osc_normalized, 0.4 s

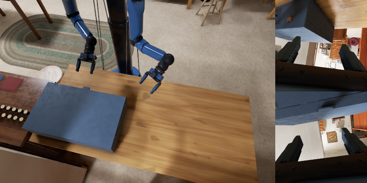R 383 -94 236, 93 6 -36, -6 100 0, 94. L 399 360 238, 68 -44 -59, 54 84 0, 94. Base. Camera 935 462 1170, -46 -14 -88, -27 96 -1

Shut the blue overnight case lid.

done
